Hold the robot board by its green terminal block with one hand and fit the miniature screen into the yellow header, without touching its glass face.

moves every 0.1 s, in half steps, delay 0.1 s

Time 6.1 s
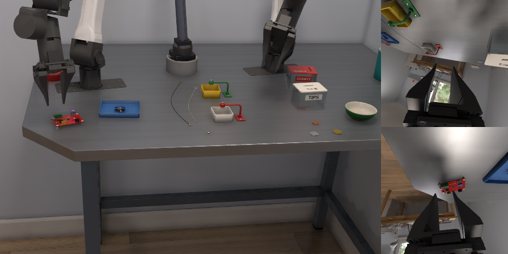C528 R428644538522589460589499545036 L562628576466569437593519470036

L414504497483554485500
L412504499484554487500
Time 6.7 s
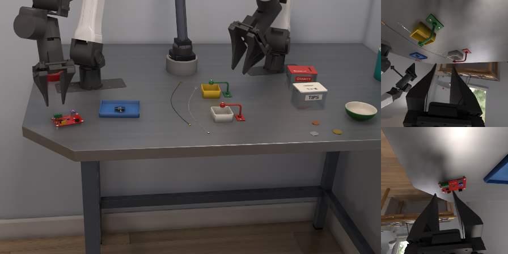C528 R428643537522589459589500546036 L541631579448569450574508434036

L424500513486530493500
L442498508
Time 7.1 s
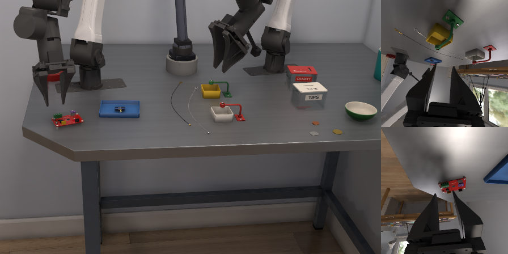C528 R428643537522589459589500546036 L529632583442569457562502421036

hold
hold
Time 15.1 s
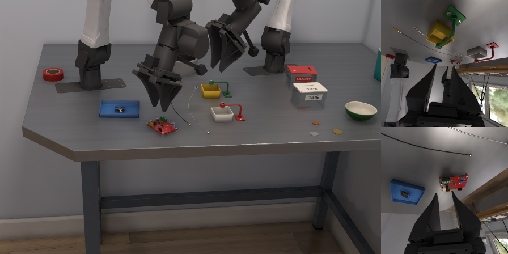C528 R490643540472593478576507435032 L528631583443569455562500421036

R461490533539446485500 L492498486
R465494529539446483500 L477502469
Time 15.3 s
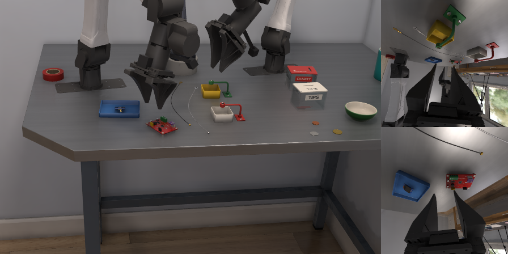C528 R486642541476596483582510444041 L528631583443569455562500421036

R467496529537446483500 L456506446
R469496527537446481500 L433506418
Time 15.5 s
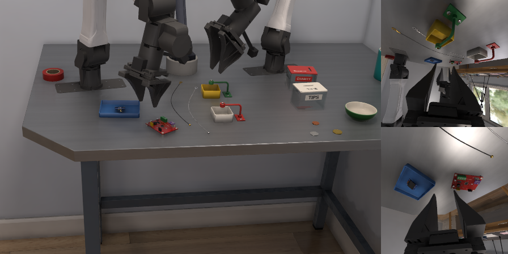C528 R484642543480597488586512451041 L527632582443569456562501421036

R469498527535446481500 L416508399
R467498527535446481500 L408508387
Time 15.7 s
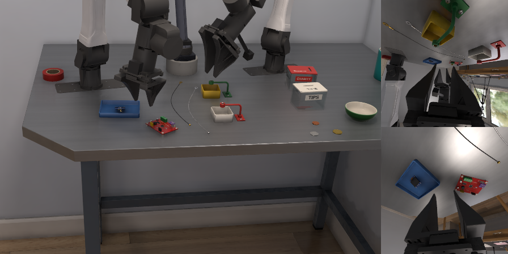C528 R480642544485599496592512464041 L522634577444570457562501421036

R463498529535446481500 L406508383
R461500531537446481500 L406510383
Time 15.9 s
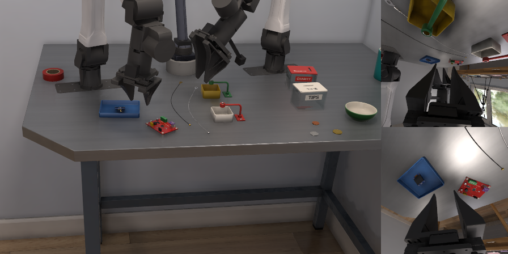C528 R478641545490599502596511474041 L515635569443570457562501421036

R459502533537446481500 L406512385
R455504534537446481500 L408518387
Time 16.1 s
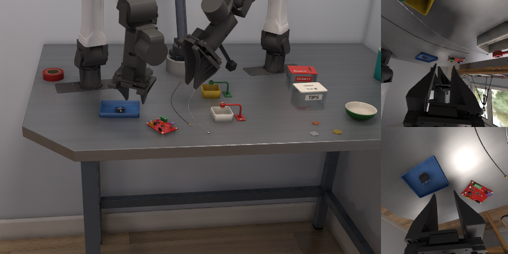C528 R476642546492599506598509483041 L510636562443570456562501421036

R455506532535448481500 L414524397
R459510529531454483500 L427528413
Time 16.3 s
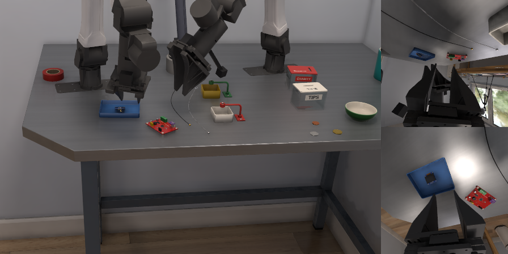C528 R472642549495599516600505497041 L501637552442568455562500421036

R467514525525462485500 L448532436
R475518521520470489500 L467532459
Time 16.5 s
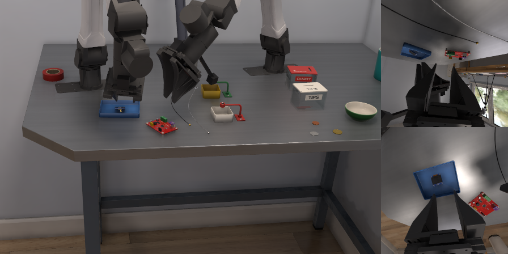C528 R469643550497597522600502507041 L495639545442568455562500421036

R485516515 L481528477
R492512508
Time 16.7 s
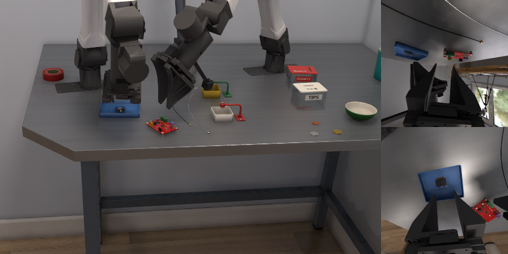C528 R467644552497596527599500513041 L493642542442568455562500421036

R498508504
hold
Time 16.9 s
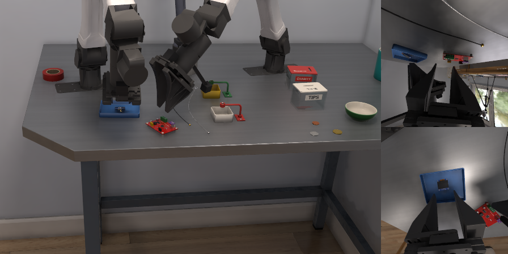C528 R466645553497596529599499516041 L492643541443569455562500421036

hold
hold
hold
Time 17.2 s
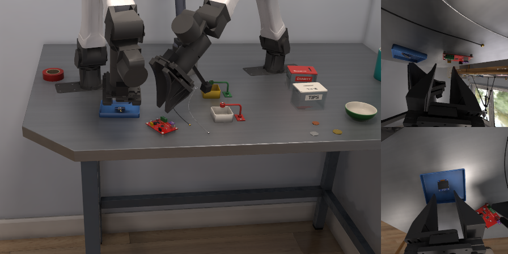C528 R466645553497596529599498517041 L492643541443569455562500421036

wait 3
R500512500500498494500 L500506490500494502500
R498524500500498492500 L499512486500490502500
R498532500500498490500 L503520480502484504500
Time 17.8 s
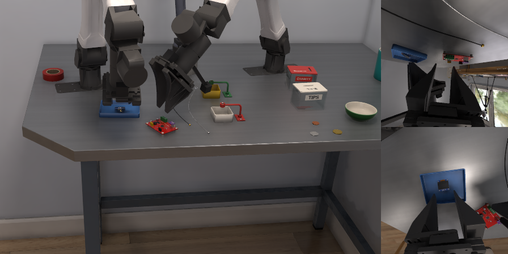C528 R465646553497596529599498517041 L492643541443569455562501422036

R500532498498498488500 L503522478502480506500
R504528494498498488500 L503520478500480508500
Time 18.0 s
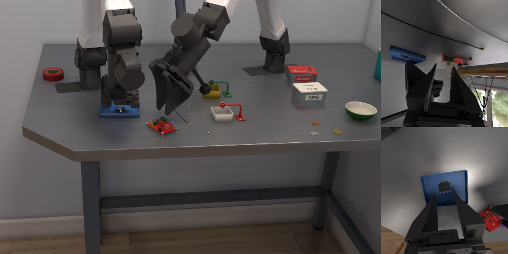C528 R465648554498595530599497517041 L493645540444569454564501423036

R506522494 L501518482500482508500
L501516486500486506500
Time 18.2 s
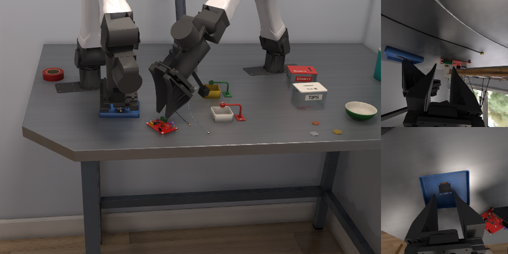C528 R465650554500596530598495516041 L493647539445569452567503426036

L500510488
R504506496
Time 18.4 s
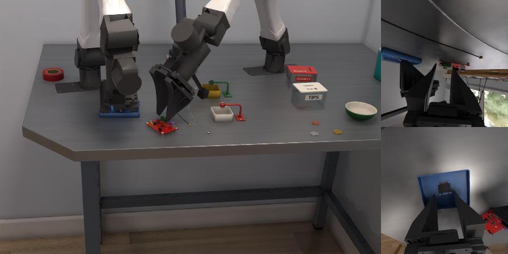C528 R465651553501596529598494517041 L493648539446569452569504428036

hold
hold
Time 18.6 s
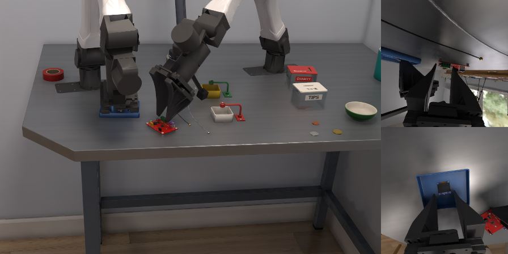C528 R465651553502596529598493517041 L493648538446568451570504429036

hold
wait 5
R502502500500498498493 L500504496500496500493
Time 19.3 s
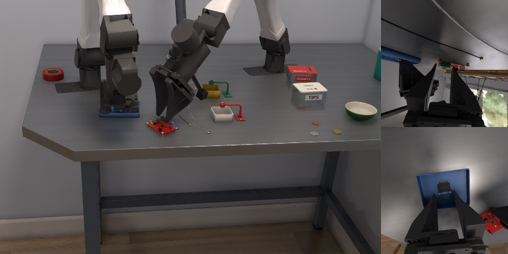C528 R465651553502596529598493517041 L493648538446568450570504429036

hold
R502502500500498498493 L500504496500496502493
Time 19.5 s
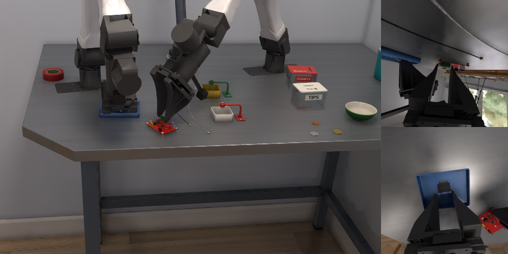C528 R465651553502596529598493517034 L493648538446568450570504429029

hold
R502502500500498498493 L500500496498498502493
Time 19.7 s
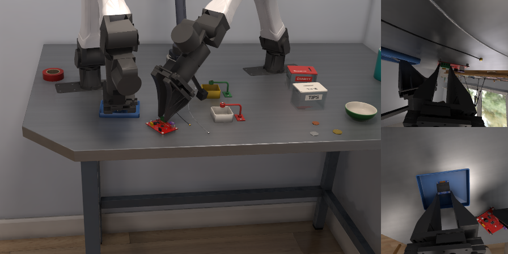C528 R465651553502596528598493517027 L493648538446568450571504429022

L500500496
R502502500500498498493 L500500496498498500493
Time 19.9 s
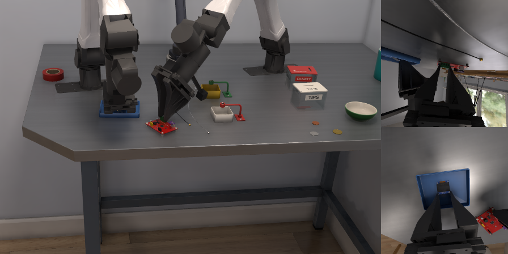C528 R465651553502596528598493517026 L493648538446568450571505429019

R502502500500500498504
hold
L502502496500498500504
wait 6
R504486496502506496500 L506510506504498498500
R506470492506512496500 L512518514508498494500
